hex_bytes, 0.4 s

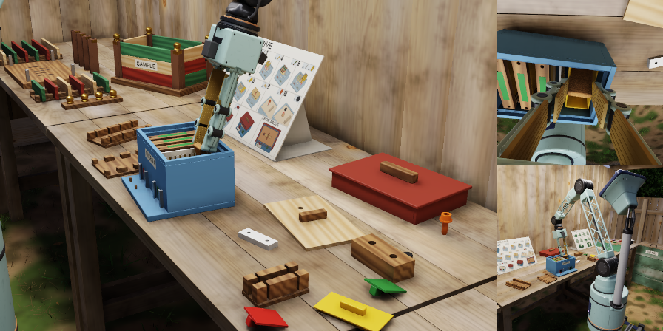R -95 480 1396, -30 94 -19, 40 -5 -91, 45. Base. Camera 634, 0 37 93, 100 0 0

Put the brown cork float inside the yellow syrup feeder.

8297FA86E800800800C35800800800
